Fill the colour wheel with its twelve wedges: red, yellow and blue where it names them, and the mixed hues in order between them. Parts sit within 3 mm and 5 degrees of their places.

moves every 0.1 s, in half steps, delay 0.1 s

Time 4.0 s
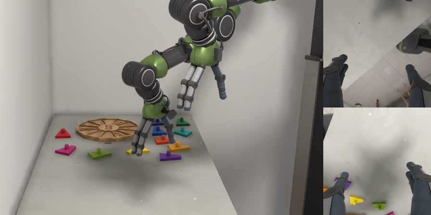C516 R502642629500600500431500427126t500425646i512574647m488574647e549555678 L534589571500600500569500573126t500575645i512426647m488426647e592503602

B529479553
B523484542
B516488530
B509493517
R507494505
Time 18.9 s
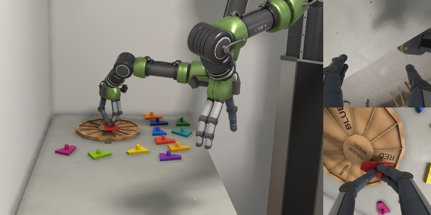C516 R459657736499600498579500438003t500490645i512509646m488511647e560596713 L541604552500600500556500583126t500575645i512426647m488426647e594519590

R548482501488490492500
R547506499488490492500
R538524501m500495498
R524532500493496495500
R514532501
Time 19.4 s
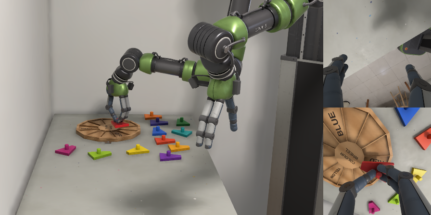C516 R467654736504600492582492443003t500490645i512509646m488511647e565597713 L541604552500600500556500583126t500575645i512426647m488426647e594519590

R507522499i500497499
hold
R503504500
Rm500494498
Rt500505498
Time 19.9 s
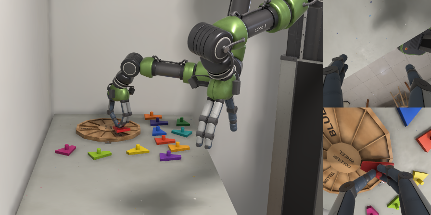C516 R469659736505599490582490444003t500490645i512508646m488511647e565597713 L541604552500600500556500583126t500575645i512426647m488426647e594519590

hold
R503498500500498500500
R501502502497494500500
R500508503496490501500
R500514503496490501500
R501516504
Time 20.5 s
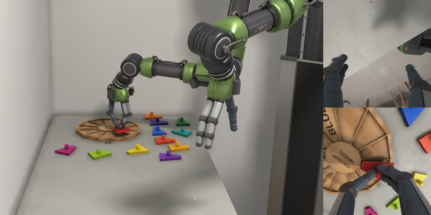C516 R469660736506599489584489447003t500490645i512508646m488511647e565597713 L541604552500600500556500583126t500575645i512426647m488426647e594519590

R501514504
R501510504503500503500
R501508502508500506500
R504508499512500508500t500504498i500498499m500495498
R506506498513500510500t500501500i500499500m500498500
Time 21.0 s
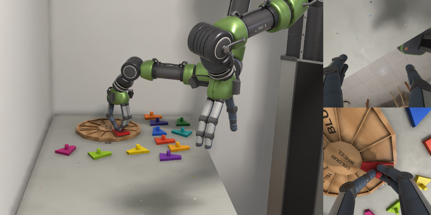C516 R468662736504599491585492448003t500490645i512508646m488511647e565597713 L541604552500600500556500583126t500575645i512426647m488426647e594519590

R505504496512500508500t500499500i500501500m500501500
R503502497508500506500t500498500i500502500m500502500
Rt500497500i500504500m500504500
R503498500t500495500i500505500m500504500
Rt500489500i500511500m500509500
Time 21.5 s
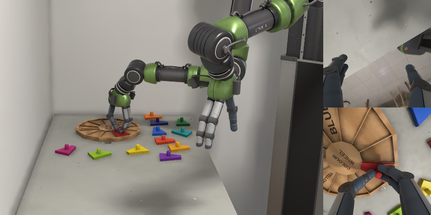C516 R469663736500600497585498448007t500488645i512510646m488513647e568597712 L541604552500600500556500583126t500575645i512426647m488426647e594519590

Rt500489500i500508500m500506500
Rt500493500
Rt500499500m500501500
R503494500
R503486500
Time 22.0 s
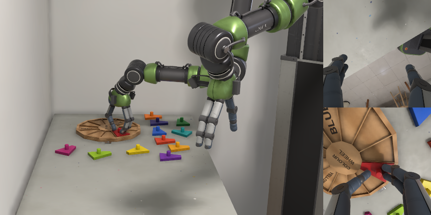C516 R469663736500600497585499448025t500477645i512519646m488520647e568597712 L541604552500600500556500583126t500575645i512426647m488426647e594519590

R504474499500502500500
R508462493500506500500
R515456477500516500500
R527456455501530502500
R542466427502548499500
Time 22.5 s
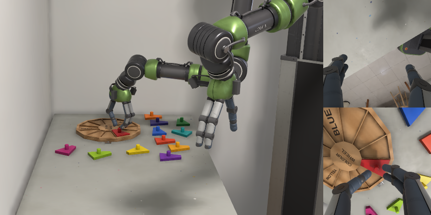C516 R470658734500600497583499444024t500479645i512520646m488520647e570597712 L541604552500600500556500583126t500575645i512426647m488426647e594519590

R559480399502566499500
R569492380502580499500
R574500371504586499500
R567508379504584499500
R560516395503574497500
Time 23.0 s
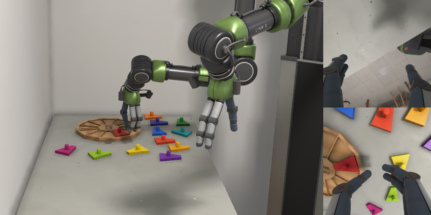C516 R481655713499600499548500412024t500479645i512520646m488520647e576597712 L541604552500600500556500583126t500575645i512426647m488426647e594519590

R547522420502556499500
R534522447500538497500
R519516470499522498500
hold
hold
